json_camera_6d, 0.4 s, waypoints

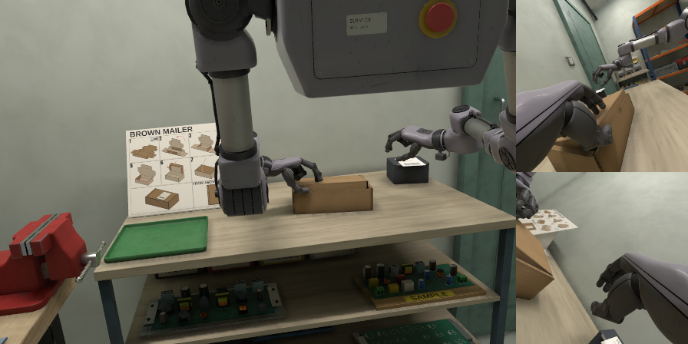R 446 -60 1234, -35 53 77, -64 -74 22, 27, tips 15 27 124, 22 69 125, 5 68 125, -11 40 65, -27 38 59. L 152 43 1118, 66 73 20, -68 69 -27, 37, tips 18 -32 119, 24 -85 125, 5 -83 125, -11 -40 66, -27 -38 59. Base. Camera 1268, -8 -97 -25
{"right": {"position": [0.446, -0.060, 1.234], "rotation": [-0.686, 0.410, -0.601, -0.635, -0.740, 0.221], "gripper": 0.027, "thumb": [0.015, 0.027, 0.124], "index": [0.022, 0.069, 0.125], "middle": [0.005, 0.068, 0.125], "ring": [-0.011, 0.040, 0.065], "little": [-0.027, 0.038, 0.059]}, "left": {"position": [0.152, 0.043, 1.118], "rotation": [0.334, -0.043, -0.942, -0.675, 0.686, -0.271], "gripper": 0.037, "thumb": [0.018, -0.032, 0.119], "index": [0.024, -0.085, 0.125], "middle": [0.005, -0.083, 0.125], "ring": [-0.011, -0.040, 0.066], "little": [-0.027, -0.038, 0.059]}, "base": [0.000, 0.000, 0.000]}

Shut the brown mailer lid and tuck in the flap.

{"right": {"position": [0.525, -0.047, 1.229], "rotation": [-0.864, 0.238, -0.444, -0.378, -0.889, 0.259], "gripper": 0.032, "thumb": [0.015, 0.023, 0.124], "index": [0.023, 0.069, 0.125], "middle": [0.005, 0.070, 0.125], "ring": [-0.012, 0.040, 0.066], "little": [-0.027, 0.038, 0.059]}, "left": {"position": [0.158, 0.055, 1.116], "rotation": [0.329, -0.061, -0.942, -0.671, 0.688, -0.278], "gripper": 0.091, "thumb": [0.010, 0.023, 0.117], "index": [0.024, -0.085, 0.125], "middle": [0.005, -0.080, 0.124], "ring": [-0.011, -0.040, 0.066], "little": [-0.027, -0.038, 0.058]}, "base": [0.000, 0.000, 0.000]}
